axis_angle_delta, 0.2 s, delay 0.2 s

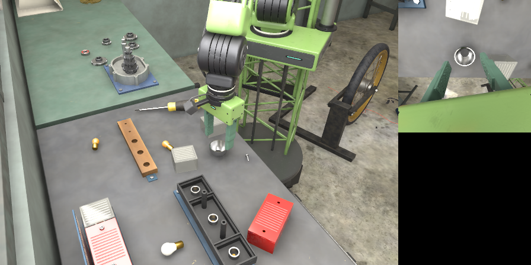R 783 107 979, 0 0 -100, -36 -93 0, 64. Base. Camera 1406 380 1566, -68 -36 -64, -47 88 0

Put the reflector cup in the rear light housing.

position: 0.0 0.0 -0.4; rotation: 0.16 -0.99 0.03 0.1
base: 0.0 0.0 0.0
